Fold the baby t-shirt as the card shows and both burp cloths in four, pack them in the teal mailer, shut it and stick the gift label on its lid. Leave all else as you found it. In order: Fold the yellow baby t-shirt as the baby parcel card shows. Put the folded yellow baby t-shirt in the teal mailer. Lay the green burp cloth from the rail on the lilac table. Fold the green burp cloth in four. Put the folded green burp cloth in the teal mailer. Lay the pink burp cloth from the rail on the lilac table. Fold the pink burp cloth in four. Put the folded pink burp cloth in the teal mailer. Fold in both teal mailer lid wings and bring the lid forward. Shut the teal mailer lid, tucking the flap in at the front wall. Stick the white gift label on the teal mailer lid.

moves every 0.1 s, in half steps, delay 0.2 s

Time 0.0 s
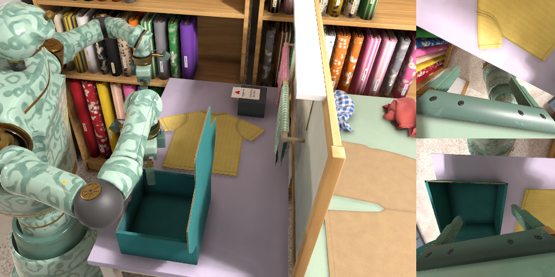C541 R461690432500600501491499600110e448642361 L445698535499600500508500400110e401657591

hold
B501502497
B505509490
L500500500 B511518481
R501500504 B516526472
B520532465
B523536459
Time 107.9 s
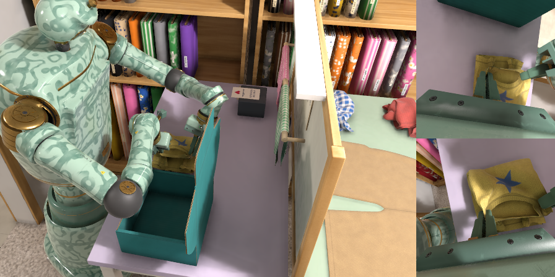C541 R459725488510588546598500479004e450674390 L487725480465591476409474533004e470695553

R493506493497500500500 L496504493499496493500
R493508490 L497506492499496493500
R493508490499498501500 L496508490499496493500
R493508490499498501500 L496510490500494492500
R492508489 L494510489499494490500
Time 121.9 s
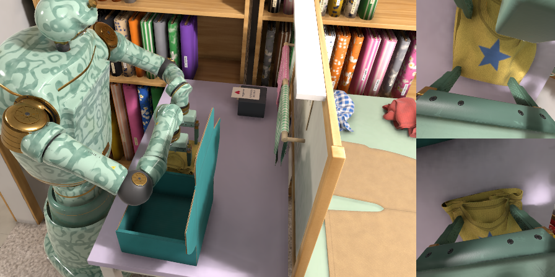C541 R471733481501600507401500517104e454682406 L476733506499599490401500517105e459698579

hold
R499506501
L500504500
hold
R499504499 L499504499
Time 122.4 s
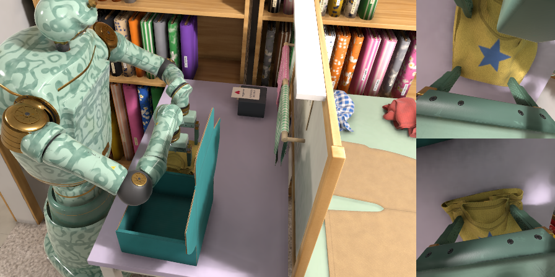C541 R471733481502600507401500517104e453682406 L476734506499599490401500517105e459698579

hold
R500506500500500500494 L500506500500500500493
hold
R497504500 L500504500
hold
R499506499501500501492 L500504500501500499490
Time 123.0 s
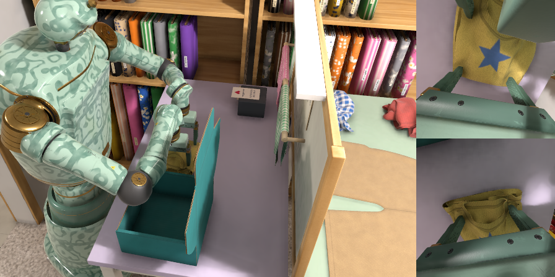C541 R471733481502600507401501517098e453682406 L476734506498599490401500517099e459698579

L500506500501500499490
R499506499499500501493 L500506500500500497495
L500504500
L500504500500500500494
hold
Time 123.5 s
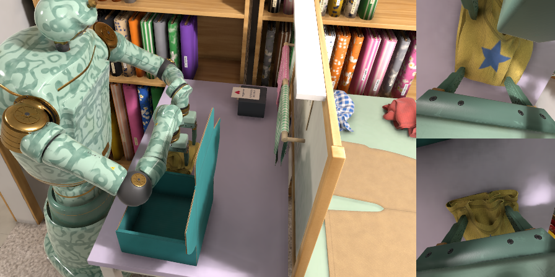C541 R471733481502600507401501517084e453683406 L476734506499599490401500517085e459698579

R500506500500500500493 L501506499501500499493
hold
R497506500500500503490 L501504501501500499493
R497506500500500503490
R499506499499500501495 L501506501499500499490
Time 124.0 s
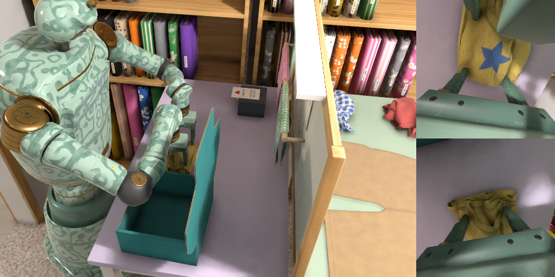C541 R471733481502600507401501517068e453683406 L476734506498600490401500517071e459698579

L500506500499500499490
R497506500500500500490 L500506500501500499495
R499506499501500501490
R499506499500500503495 L500504500501500499490
L501504501500500500490
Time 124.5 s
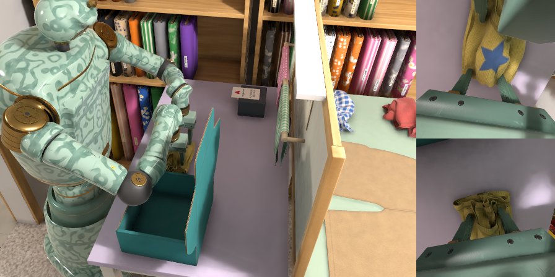C541 R471733481502600508401501516054e453683406 L476734506498599490402500517057e459698579

R499506501499500501490 L501506501500500500495
R497506500500500500490
R499506499 L500506500501498499497
hold
R499506499499500501494 L500504500501500499494
